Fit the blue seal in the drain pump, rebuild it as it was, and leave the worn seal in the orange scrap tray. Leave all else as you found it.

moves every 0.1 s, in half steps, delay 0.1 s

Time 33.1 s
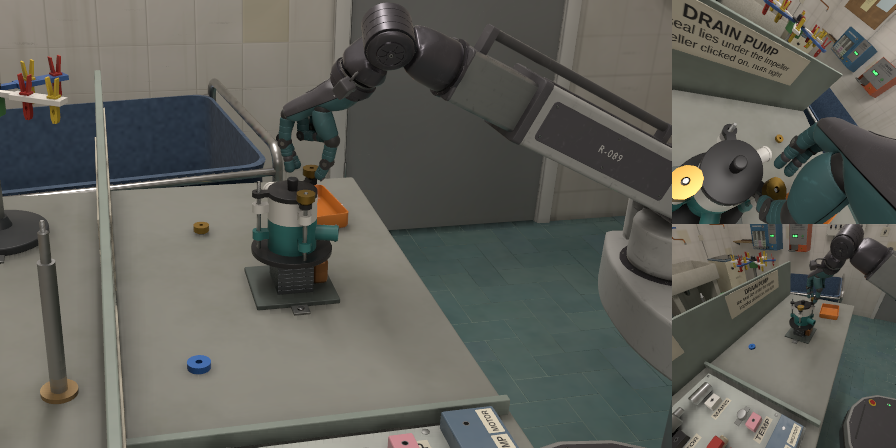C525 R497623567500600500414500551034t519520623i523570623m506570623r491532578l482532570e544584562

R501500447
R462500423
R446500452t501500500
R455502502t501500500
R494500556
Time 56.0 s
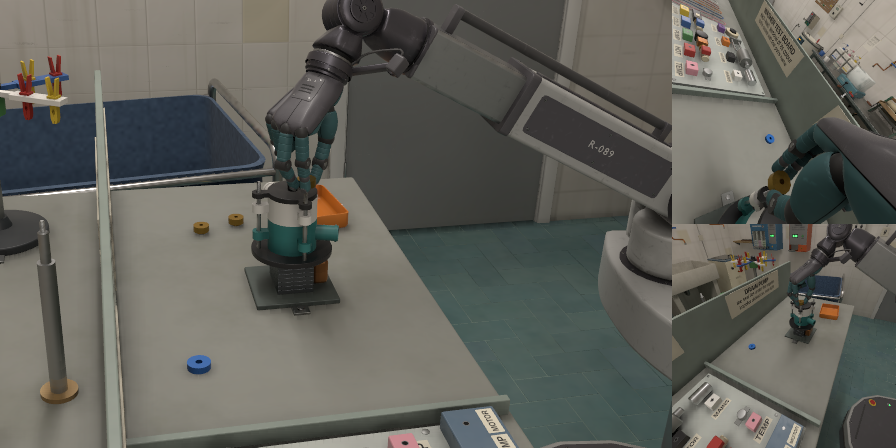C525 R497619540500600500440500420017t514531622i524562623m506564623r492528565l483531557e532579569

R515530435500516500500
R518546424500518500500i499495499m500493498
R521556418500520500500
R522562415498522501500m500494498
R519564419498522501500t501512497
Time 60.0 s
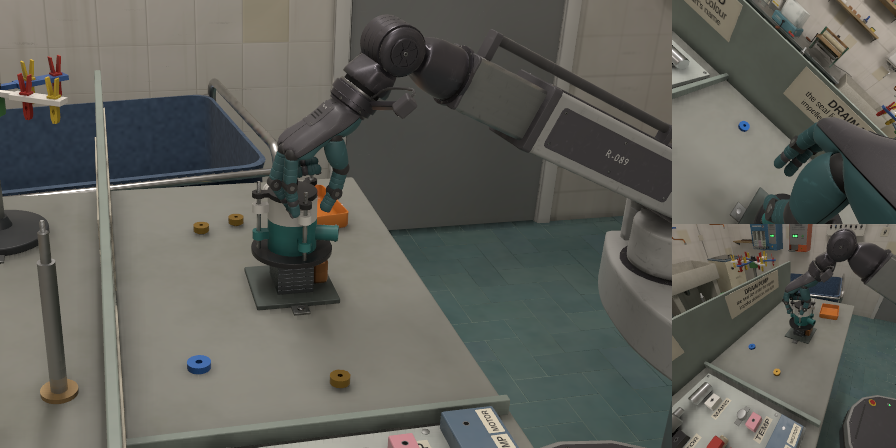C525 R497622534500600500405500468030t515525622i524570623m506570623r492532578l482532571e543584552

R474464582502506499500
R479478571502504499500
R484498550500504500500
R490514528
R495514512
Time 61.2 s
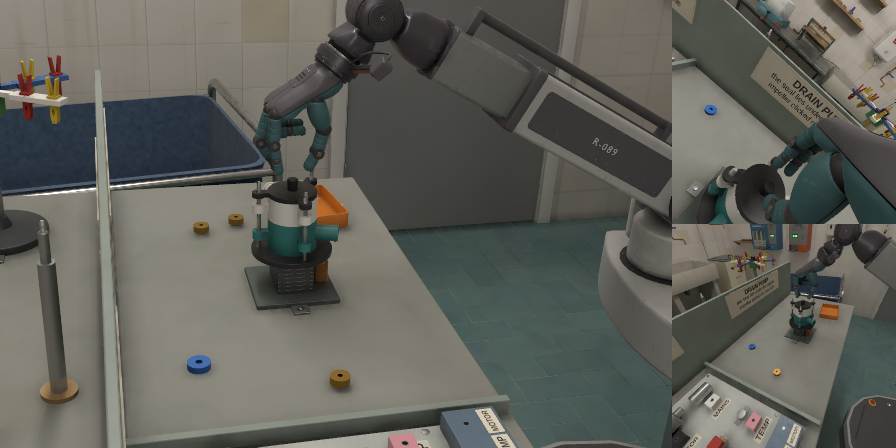C525 R492619553500600500404500473030t515525622i524570623m506570623r492532578l482532571e539580568

R498522501t500505500i500495500
R498512501t500505500i500494500m500495500
Rt500504500i500494499m500495500
Rt500504500i500495499m500495500
Rt500504500i500496499m500495500
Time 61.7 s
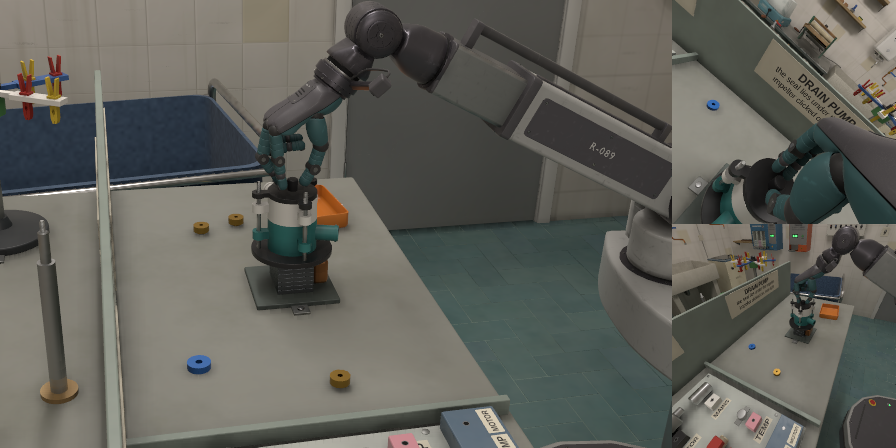C525 R491624553500600500404500473017t515531622i524563623m506564623r492532578l482532571e539584568

Rt500504500i500499500m500495500
Rt500499500m500495500
Rm500499500
Ri500499500
Ri500497500m500501500
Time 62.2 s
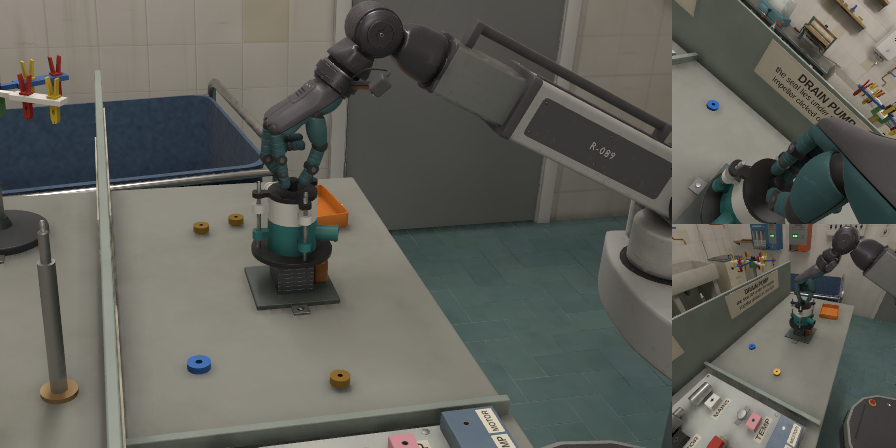C525 R491623553500600500404500473012t515532622i524560622m506558623r492532578l482532571e539584568

hold
Rt500501500i500496499
Ri500495499
hold
Rt500507498i499499500m500497499l501500500
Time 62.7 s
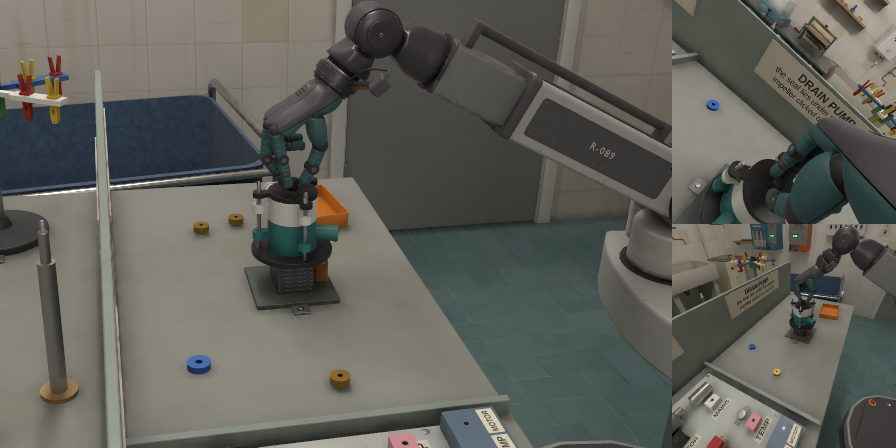C525 R491624553500600500404500473011t515531622i524556621m506559623r492532578l482532571e539584568

Rt501513496i499498500m500494498r500499496l501500497
Ri499497499l502499496
Rt502513495i499495498m499493497r500499496
Rt502514495i498493498m499492496r500499496l502500496
Rt502515494m499491496r500499496l502499496
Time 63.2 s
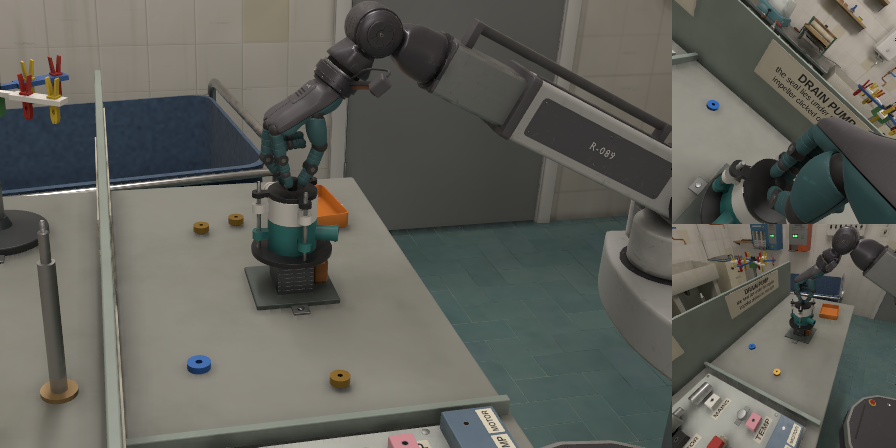C525 R491624553500600500404500473007t515534622i524556621m506558623r492531575l483531567e539584568

Rr500499496
Rr500499496l501499496
Rr500499496l501499496
R497492504
R497474504i499494498r500499496l500500498
R497458499
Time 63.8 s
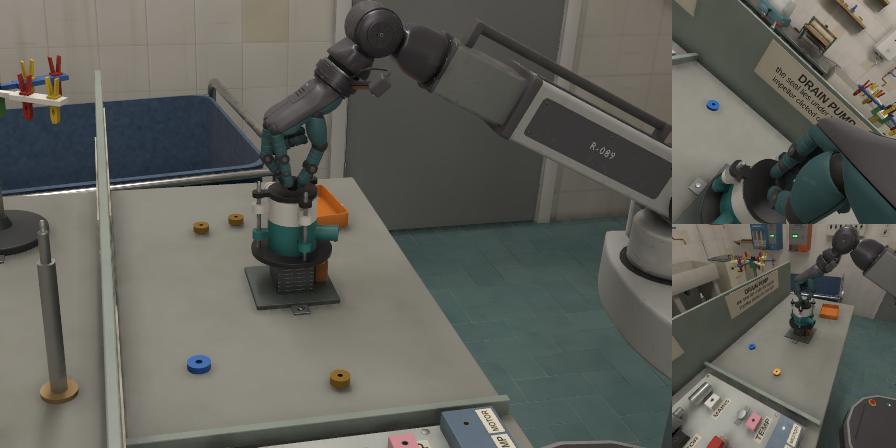C525 R491623553500600500404500473007t515534622i523555621m506558623r492529569l484530560e539584568

R500448496t502516494i499493498r500499496l500501499
R500450479t502515494i499494498r500500496l500501499
R499462457t502516494
R500482434t502518493i499493498m499490496l501501499
R501504415t502520492i498492497m499489495r499501498
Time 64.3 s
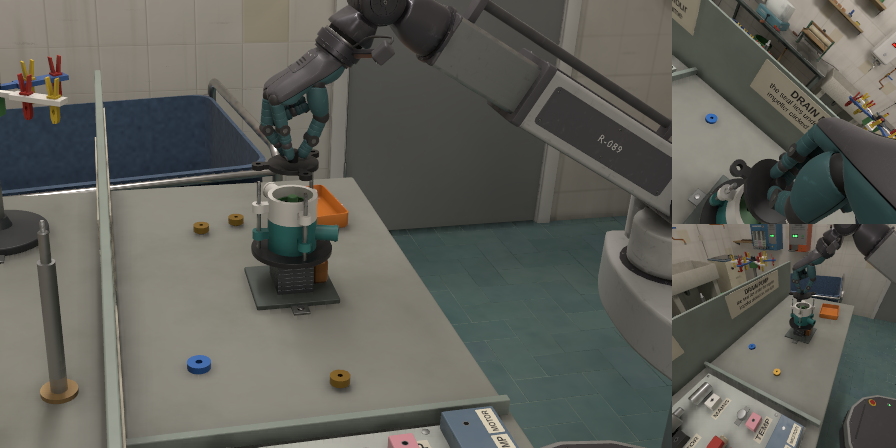C525 R492611548500600500404500473007t515534622i523555621m506558623r492528565l483530557e538573564

R501526406t502521491i498491497m500489494
R502544408
R502562417m500488494l500500501
R499574428
R500584441
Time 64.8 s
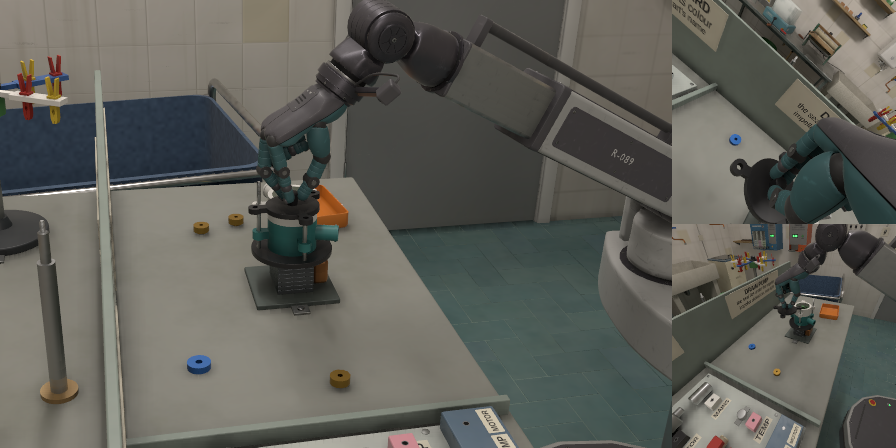C525 R492619524500600500404500473006t515535622i523554621m507558623r492529564l483531556e538580544

R501592452
R502598462
R501600472
R499594482
R498582492500502500500
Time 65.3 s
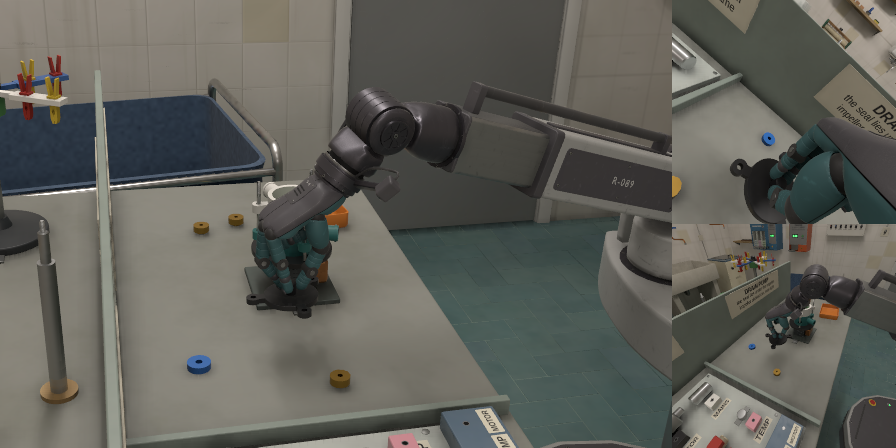C525 R493645511500600500404500473006t515535622i523554621m507558623r492529564l483531557e539601533

R499564498
R498542501
R498526501t501510496i499496499m499494497r500500499
R498512501t500501500i500501500m500501500r500500499
Rt500499500r499500500
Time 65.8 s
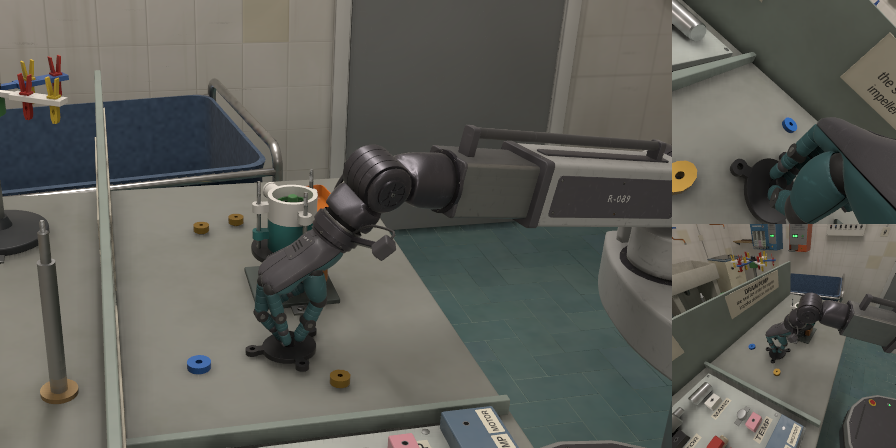C525 R493660509500600500404500474006t515535622i523554621m506558623r492529564l483531557e540614532

Rr499500500
Rt500499500i500501500m500501500r500500499
Rr500500499
Rt500496499i500505501m500505499r500500501l500500501
R499498503t500492500i501513502m500509500r500500505l500501504
Rt500491500i500515501m500510500r500501509l500500506
Rt500495500i500510500m500506500l500501510
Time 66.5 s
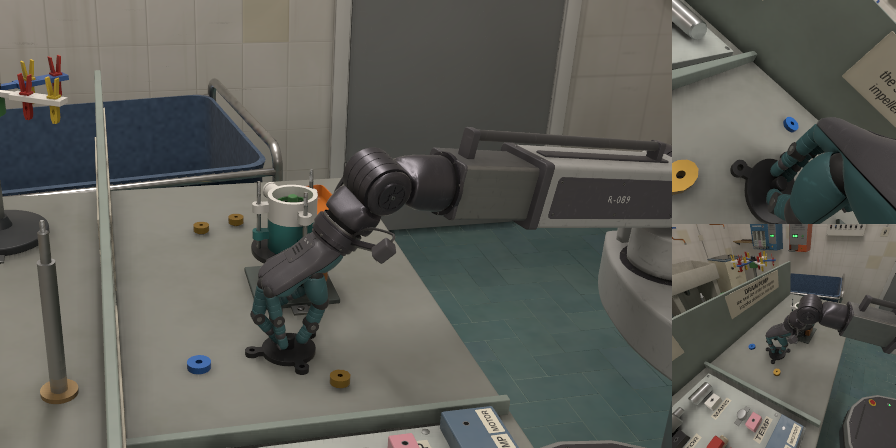C525 R493661509500600500404500474017t514530621i524561623m507564623r492529566l482531558e540615532

Rr500502508l500501507
Rl500501506
Rl500500504
R499490503t501496500i500503500m500504500r499501502l500500504
R499474503500504500500t501493500i500507500m500507500l500500502
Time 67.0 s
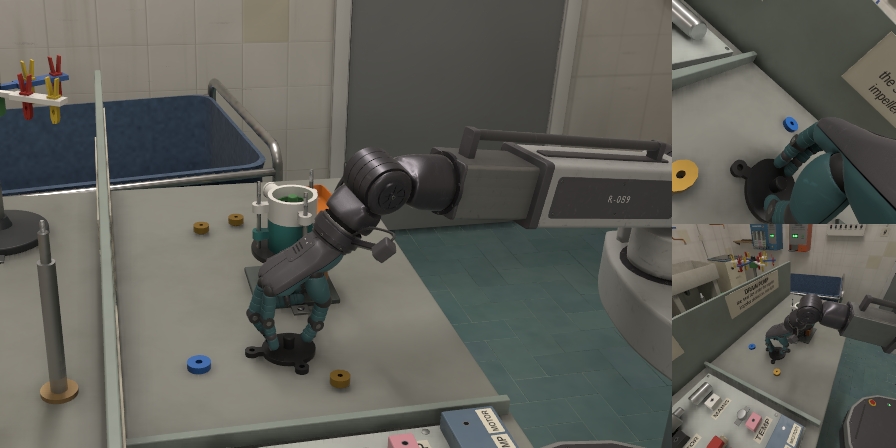C525 R493660509500600500404500474030t514525621i524571623m506570623r492531577l482532568e540615532

R498454505500510500500t500490500i500510500m500510500
R498434513500516500500t500489500i500511500m500511500
R497418524500522500500t500488500i500511500m500511500
R499410535500524500500t500488501i500511500m500511500
R498412547499524498500t500488500i500511499m500512500
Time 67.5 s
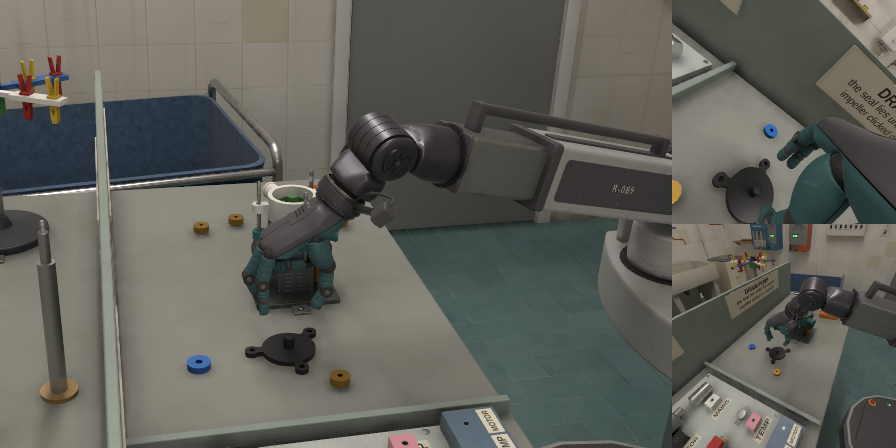C525 R493646512500600500401500485056t515512621i524583623m507584623r491532578l482532570e540603531

R496418559499526498500t500490500i500509498m500510500
R495426569500526500500
R497434577502524499500
R497444586502524499500
R496454593502526499500
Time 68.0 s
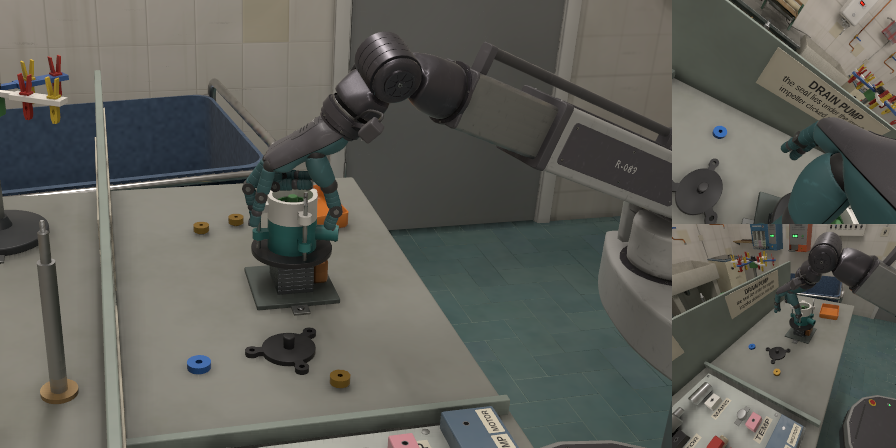C525 R492625528500600500400500508082t515499622i524596621m507596623r491532578l482532570e540585540

R495470591500524500500
R494484585500522500500
R496500568502518499500
R497514545503512501500
R496518523503506501500
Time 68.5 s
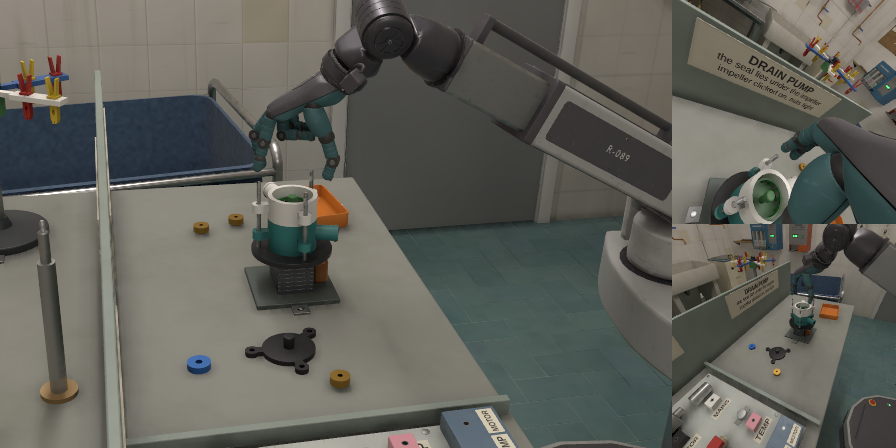C525 R492618550500600499404500529082t515499622i524596621m507597623r491532578l482532570e540579553

R498510508
hold
hold
Rt500499500i499501500
Rt500498500i497503499m499488500
Rt500495500i495505498m498468493
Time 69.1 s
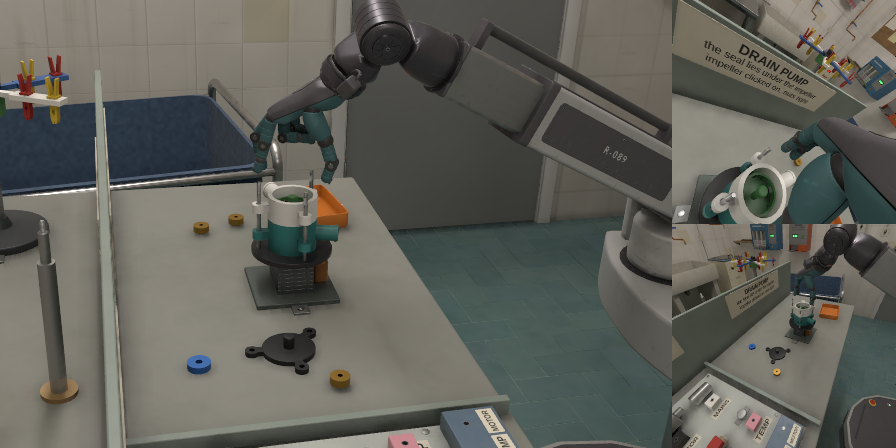C525 R492620553500600501405500531083t515498622i523596621m507596623r491532578l482532570e540581554

Rt500493500i493506497m499452478
Rt500493500m501453466
hold
Rt500498500
Rm500496493
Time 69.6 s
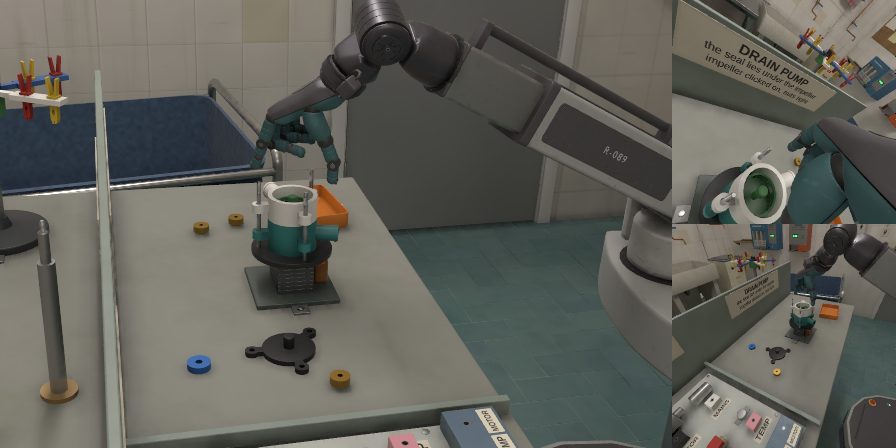C525 R492620553500600501405500531065t515490622i516603619m507539591r491532578l482532570e540581554

hold
R497508504t500504500i499497501
R497522504t500506500i499496501
R499534503i500496501
R499538503t500505500i500496501
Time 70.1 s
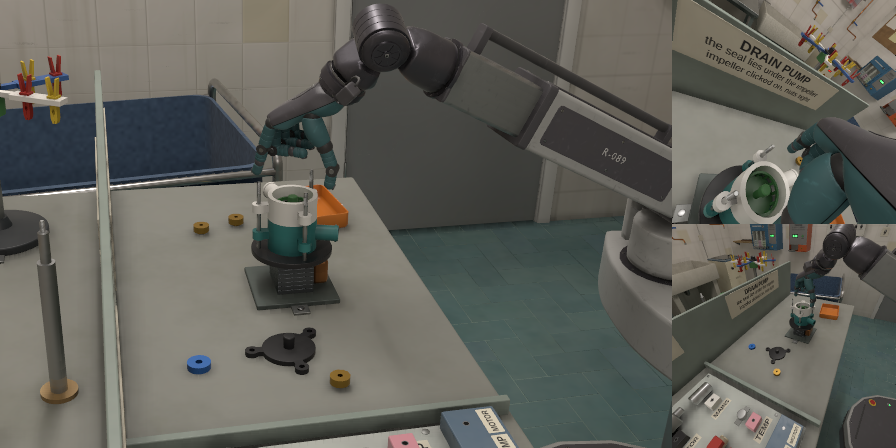C525 R491623553500600501405500531059t515494622i515600620m506537587r491532578l482532570e540583555

R499534503t500506500i500495501
R498526501t500509500i500494502
R498514501t500511500
Rt500512500i500495501
Rt500508500i500493501
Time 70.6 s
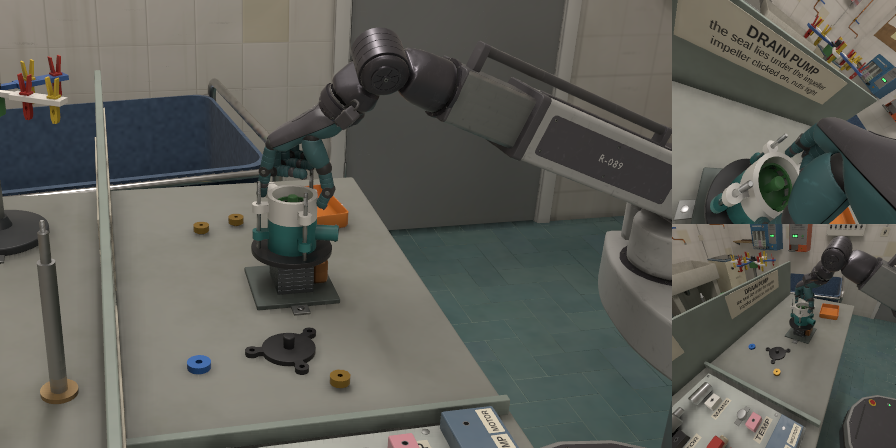C525 R492630553500600501405500531044t515506622i515593622m506537587r491532578l482532570e541590555

Rt500496500i500497501
Rt500495500
Rt500505500i500483501m500499499r500499498
Rt500516499i501474500m500498496r501499496l501500497
Rt501524498i502469498m500498496l502499496
Rm500498496r500499496
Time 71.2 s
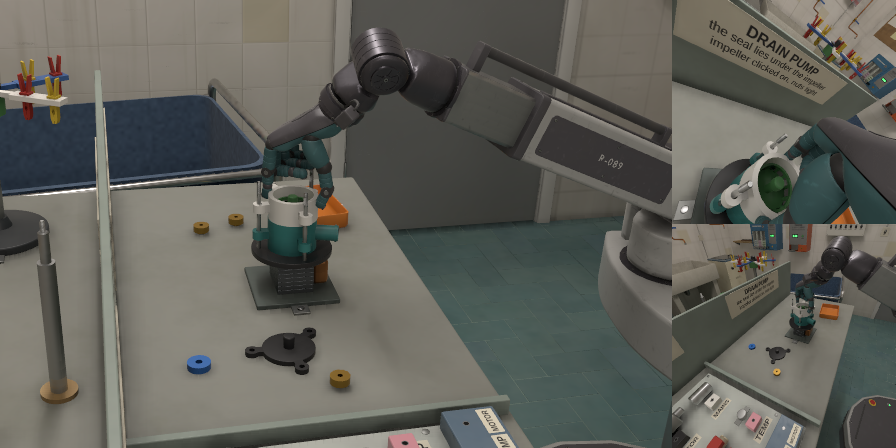C525 R491630553500600501405500531040t515505622i515585623m506536586r491531577l482532569e540590555

Rt501524497m500498496r500499496l502500496
Ri502473497m500498496r500499496l501499496
Rm500499496r500499496
Rm500499496r500499496l501499496
Rt501523498m500499496r500499496
R501498502m500499496r500499496l501500497
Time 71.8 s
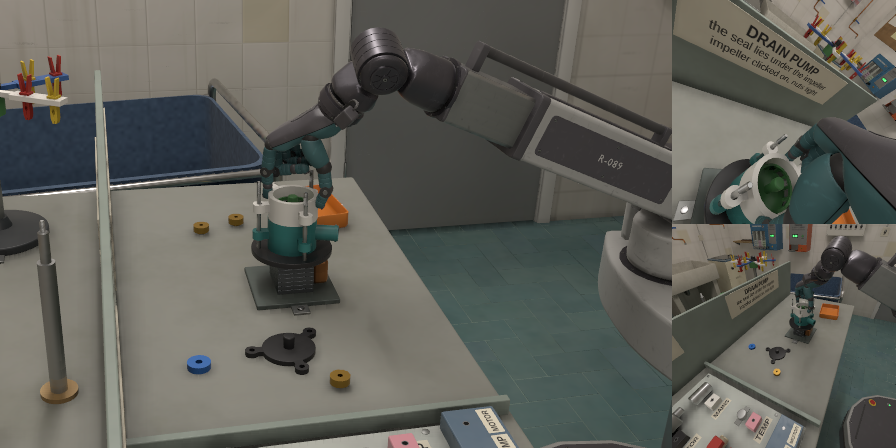C525 R491630553500600501405500531037t515506622i514584623m507533577r492529570l484530561e540589555

R501482502m500499496r500499496
R501462502
R501442502t501524497m500500497r500500496l500501499
R500434500
R490434494
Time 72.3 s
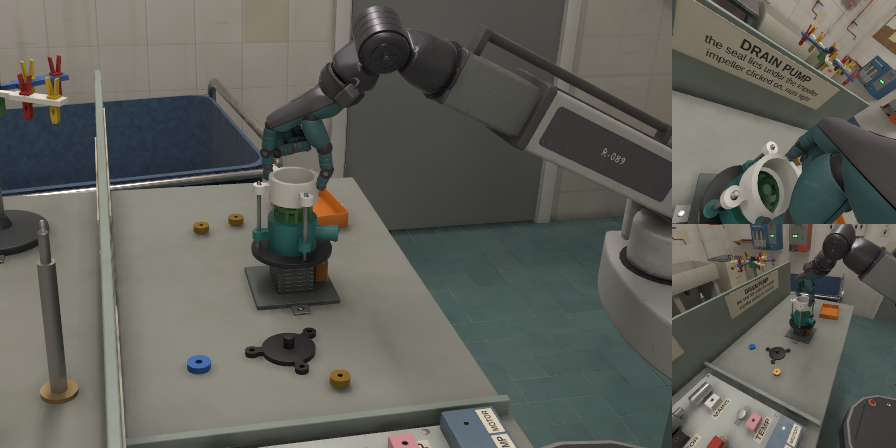C525 R491621553500600500405500531037t515505622i514583623m507532572r492528566l484530558e540583555

R476442486499502498500m500501498r500500497
R452454471
R433470457
R425496450
R426526452
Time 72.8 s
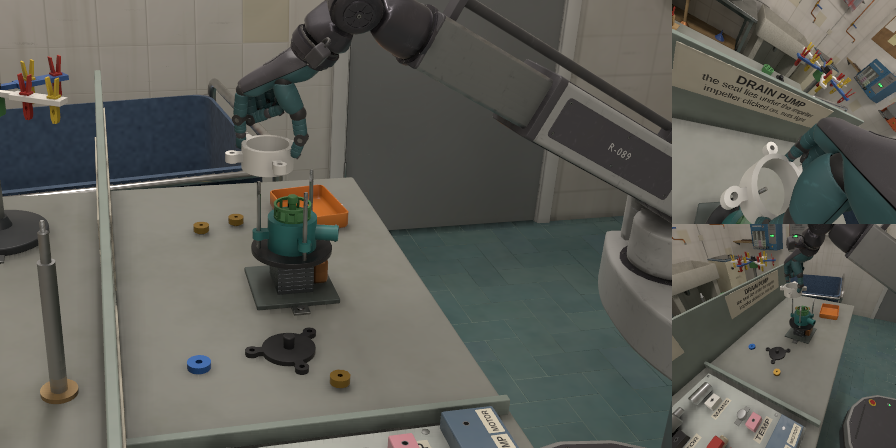C525 R480609545501600500405501532037t515505622i514583623m507533570r492528565l483531557e530570548

R433558457
R444584464
R457600476
R468606483
R480610488
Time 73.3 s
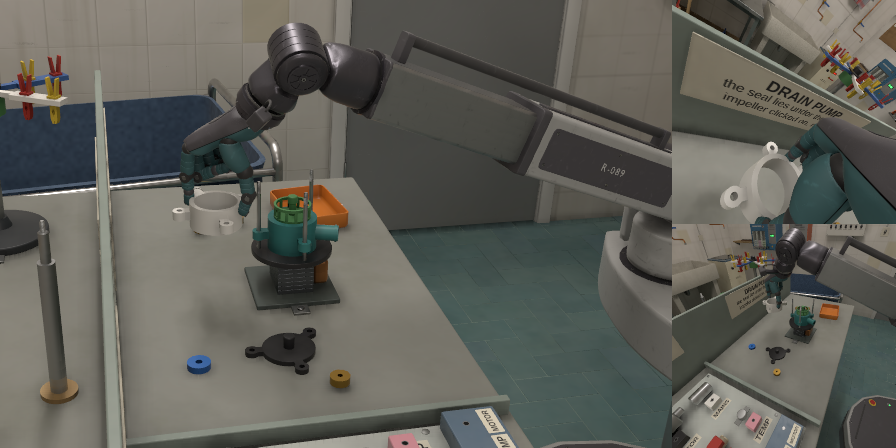C525 R465629535501600500405501532037t515505622i514583623m507533570r492528565l483531557e515584538

R487610493t500523498i503474498r499501498l501500500
R492600498
R496582500
R498560501
R499540503t501518499i502481499r500500499l500500501
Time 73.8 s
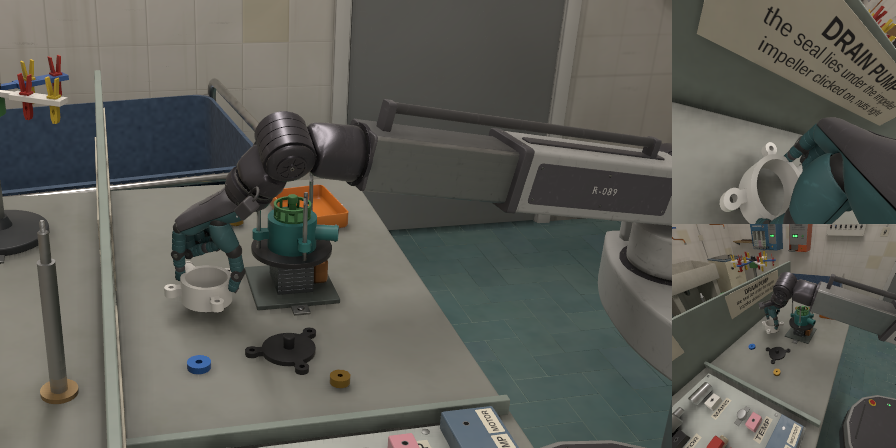C525 R463655533501600500405501532038t514504623i515582623m507533570r492529564l483531556e512607537

R499520503t500506500i500494500l500500501
R499506503t501500500i500501500r500499500l501500500
Rt500499500r499500500l501500500
Ri500501500r500500499
Rt500499500r500501500
Rt500497500i500502500
Rt500494500i500507499m500500505r500500503l500499504
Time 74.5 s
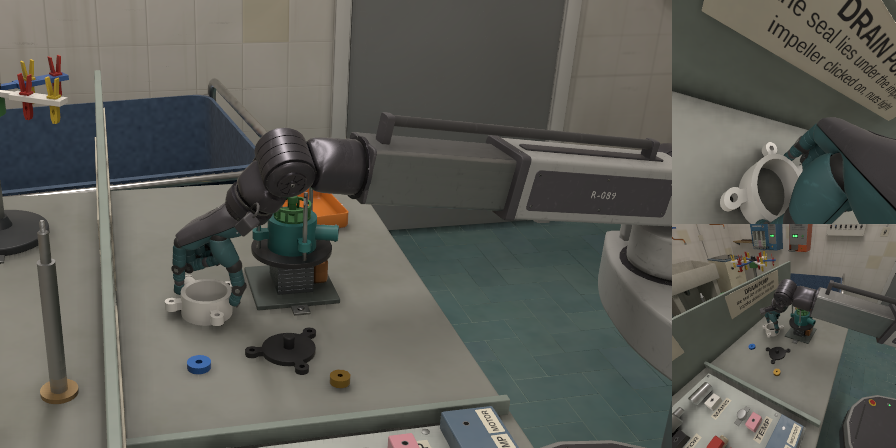C525 R463659533501600500405500532042t514502622i515586623m507533570r492529565l483531556e512612537

Rt501493499i501511498m500501510l499500508
Rm500502511r499501509l499500507
Rt501499500m500503510l499502509
Rt500502500m500503507r499502506
Rm500502505r500502504l500501506
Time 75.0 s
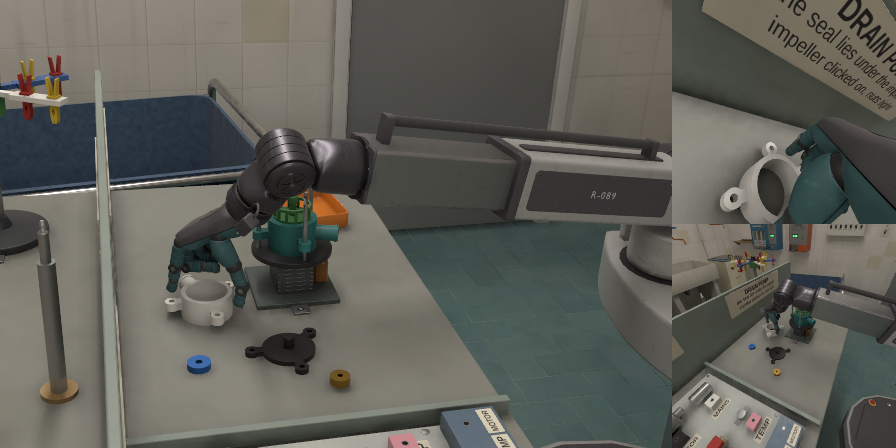C525 R463659533500600500405500532055t515495622i516596621m507535582r491530574l482531565e512612537

R499496503i499498500m500501503r500501503l500501504
R501480502500498500500t500504500i499495501
R501460502500496500500t500507500i499492502r500500501
R506436506500490500500t500510500i500493501
R513418511500484500500t500511500i500492501
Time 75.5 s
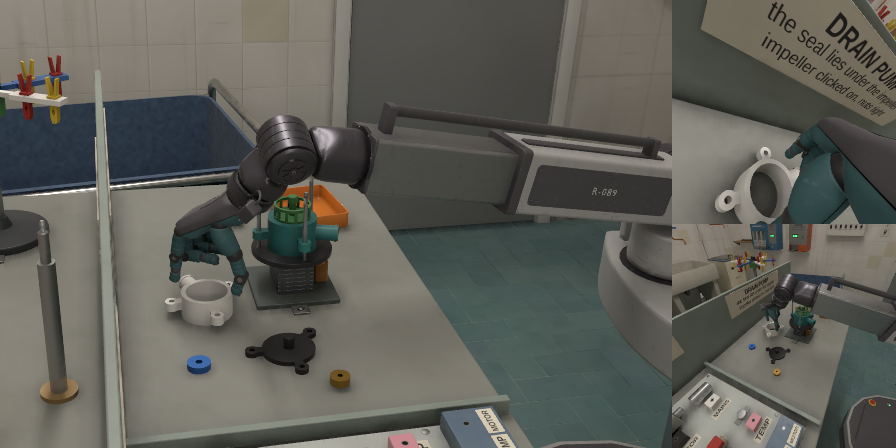C525 R463653533500600500405500530046t515502622i515591622m507536586r491531578l481532570e513609537

R525408521500480500500t500510500i500491501
R539406529498478501500t500508500i500490501
R552412537498478501500t500506500i500489500
R561422544499478498500t500505500i500489500
R568436549501478497500t500505500
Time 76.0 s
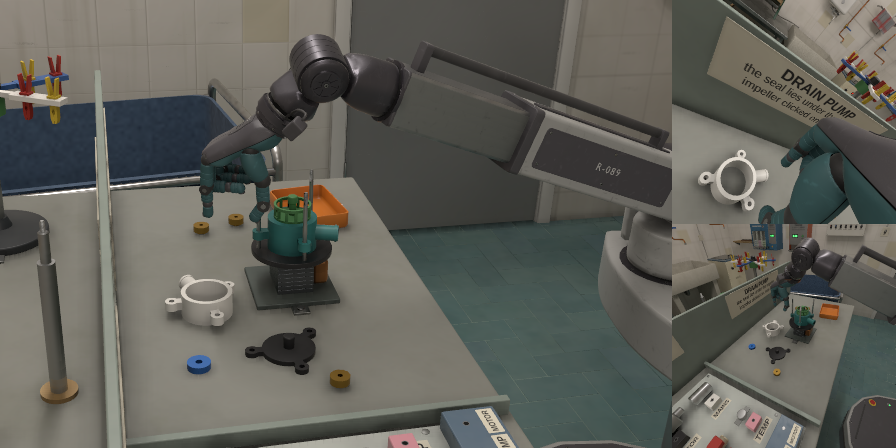C525 R473629540499600500401499511026t515515622i515576623m507536586r491531578l481532570e521589547

R572452552500478500500t500506500i500495500
R565476549500482500500t500507500i500495500
R554498541499484498500t500507500
R535518526501488497500t500503500
R517528514501492497500t500504500
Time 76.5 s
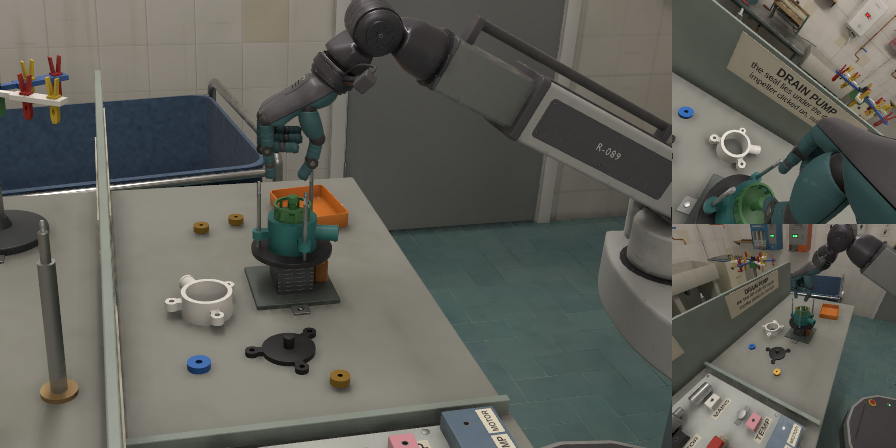C525 R490621552499600500400499493013t515524622i515567623m507536586r491531578l481532570e538581562

R506522506t500502500i500497500
R499508503500498500500t501509497i501490498m500499498r500500498l501500499
R498500501t500502500i500499500m500500501r499500500l501500501
Rt500501500i500503500r499500500
R499502503r500500501
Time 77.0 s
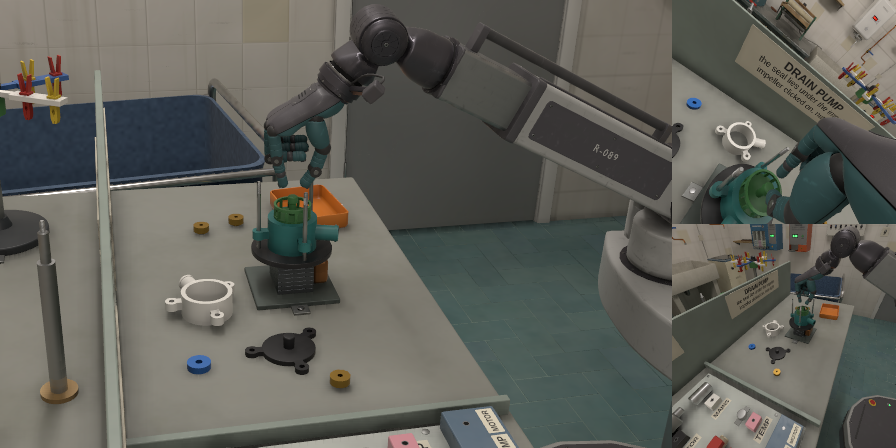C525 R492624553500600500400500490004t515529621i516562622m507536586r491531578l482532570e540585564

R499514503
R502524504t500501500i500498500
R502526504t500505500i500495499r500500499
R501520502
R498512501t500505500
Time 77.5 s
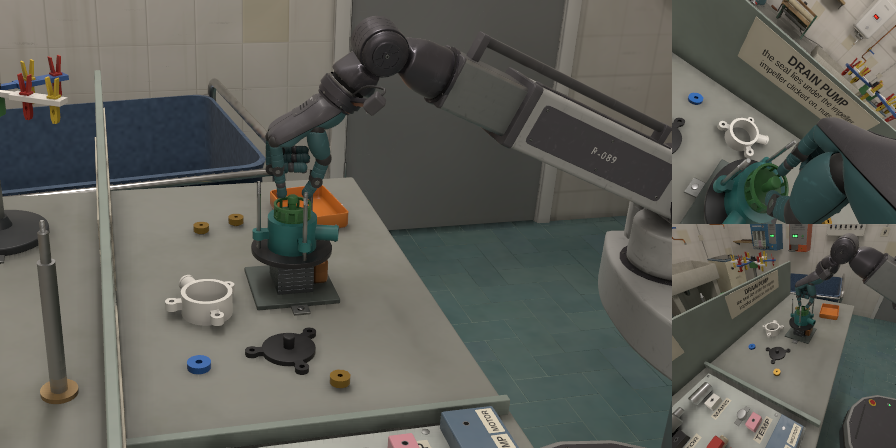C525 R492629553500600500400500490004t515531622i516563622m507536587r491531579l482532571e541588565

Rt500504500i500501500
Rt500504500i500503500
Rt500504500i500503501
Rt500504500
Rt500504500i500502500
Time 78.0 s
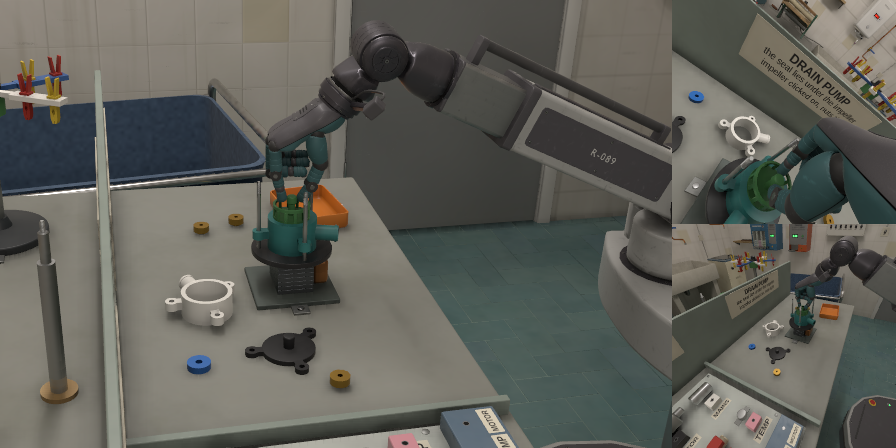C525 R492630553500600500400500490000t515537622i516565622m507536587r491531579l482532571e541589565

Rt500504500i500498500
Rt500504500i500496499
Rt499505500i500495499
Rt500504498m500499499l500500499
Rt501509496i501493499m500498496r500499496l501500497
Rt501510495i501492499l502499496
Rm500498496r500499496
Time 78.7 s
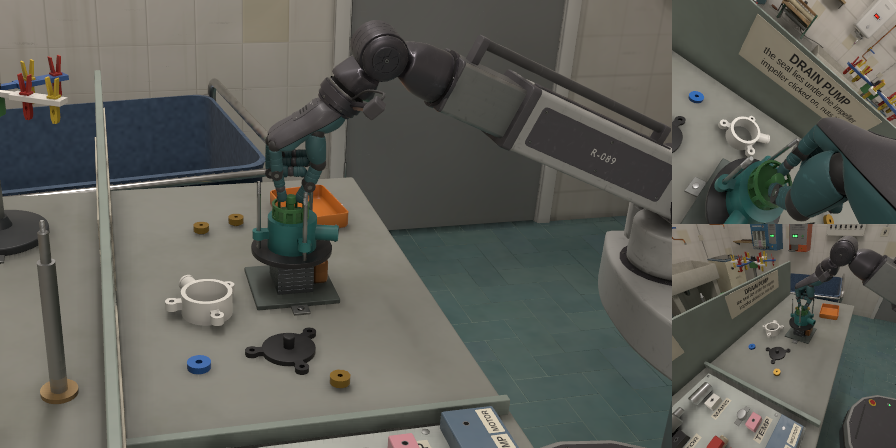C525 R492630553500600500400500490000t515539622i516564622m507536587r491531578l482532570e541589565

Ri501491498m500498496r500499496l502500496
Rt501510496m500498496r500499496l502499496
Rm500498496r500499496
R498498501m500498496r500499496l501499496
R498482501
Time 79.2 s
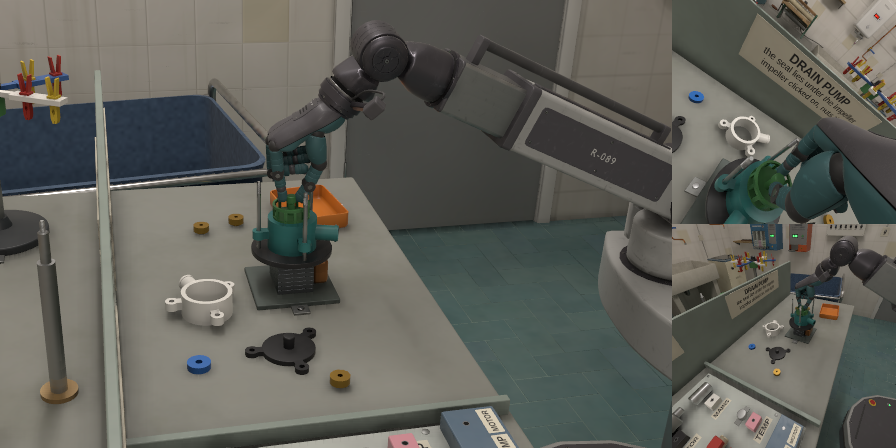C525 R492630553500600500400500490000t515539622i516563622m506534582r492529572l484530563e541589565

R500462500499502498500m500499496r500499496l500500497
R503438496m500499496r500499496l500500498
R508420489500504500500
R519420476500506500500m500499496r500500496l500501498
R528434464m501499496
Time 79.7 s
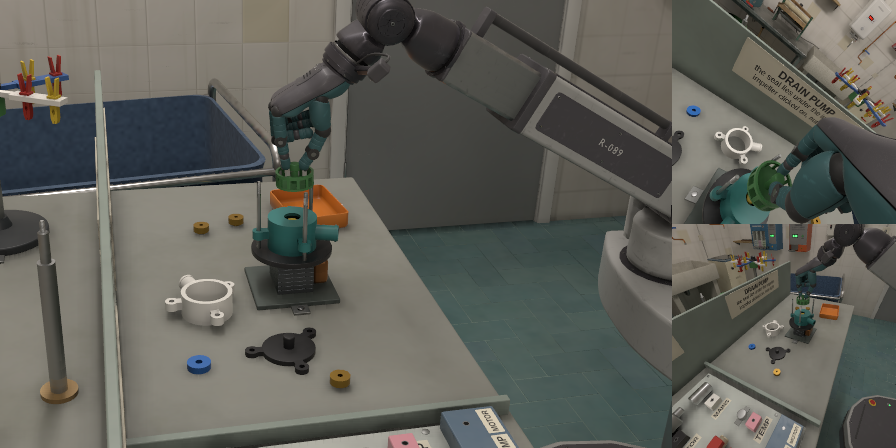C525 R494615551500600500400500493000t515539622i516563622m506533578r492528568l483530559e541578563

R538458449500504500500
R546484438500504500500m500499496r500500497
R554512427499504498500m500499496
R556534424499506498500
R554552427m500500497
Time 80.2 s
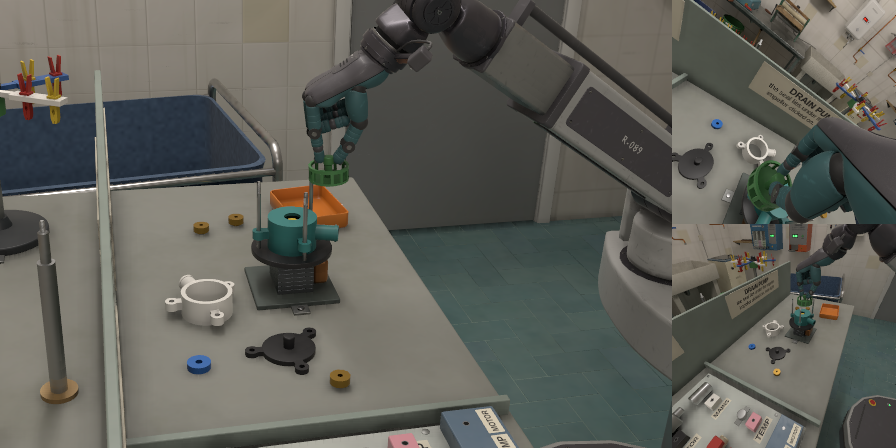C525 R506609534500600500400500497000t515539622i516563622m507532573r492528565l483531557e551571550

R551562431500504500500
R549570435499506498500
R545574441499506498500
R541580446499506498500
R537584450
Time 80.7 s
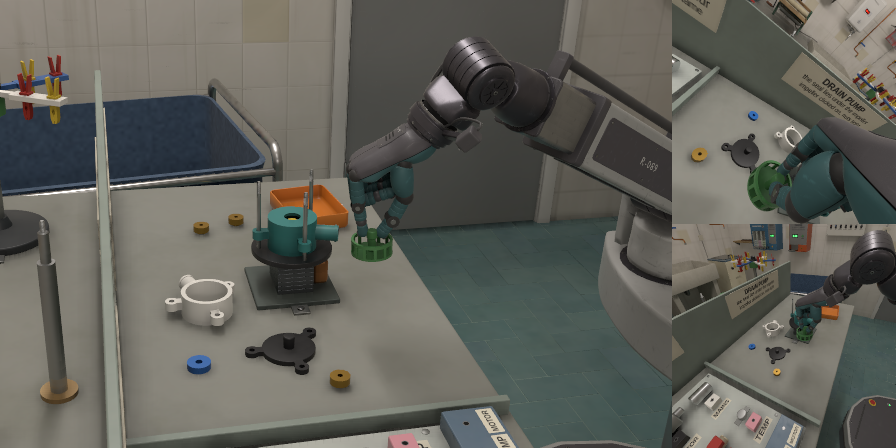C525 R520628516500600501400500503000t515539622i516563622m507533571r492528565l483531557e564586534

R532590455497504499500
R527590462498506501500
R520584473
R512574484499504498500
R505554493
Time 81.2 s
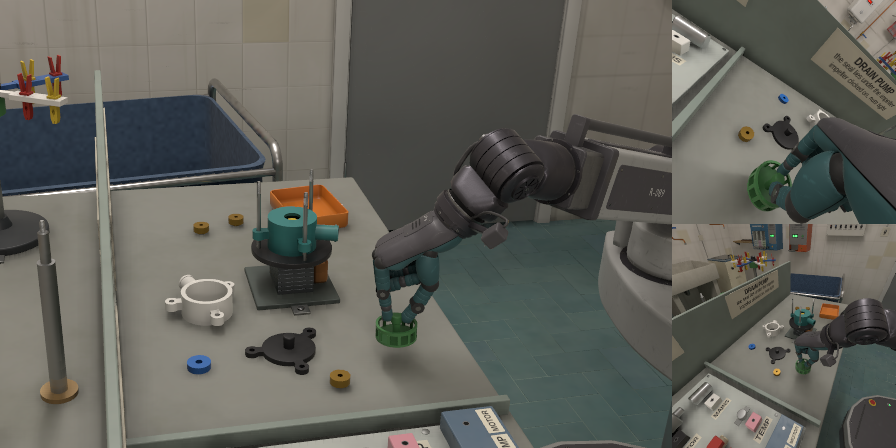C525 R528651506500600500400500507000t515539622i516563622m507533571r492528565l483531557e573606524

R500536500t500507498i501494499m500500499
R498518501t500502499i500498499r500500499
Rt500499500i500501500m500500501r500500501
Rm500500501r499500500
R497500504t500499500r500500499
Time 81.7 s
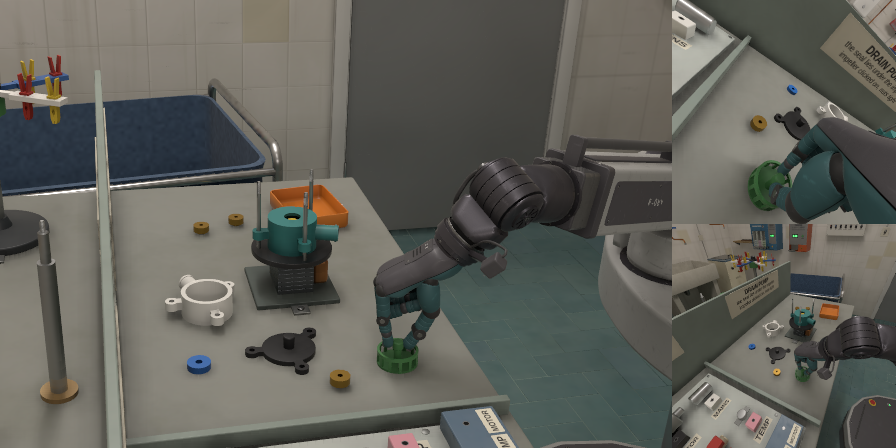C525 R528658505500600500400500508000t515538622i515565622m507533571r492528565l483531557e574613523

Rt500499500i500501500r500500499
Rt500497500i500503500
R498498501
Rt501496500m500501503r500500503l500500502
Rt500493500i499502500m500500506r500500505l500499506
